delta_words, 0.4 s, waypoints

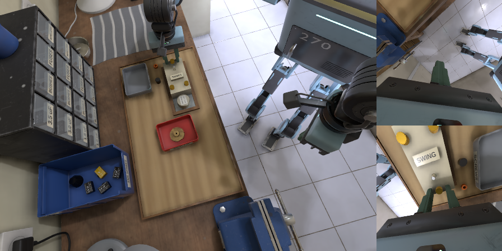R -116 573 481, -1 100 -1, -98 -1 -17, 31. L 233 447 127, 0 100 -1, 58 0 81, 0. Base. Camera 1532, -9 93 35, 100 9 0

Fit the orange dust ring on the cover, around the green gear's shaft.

R left 11 up 24 away 3 ccw 38 L right 0 open 1 B500500500
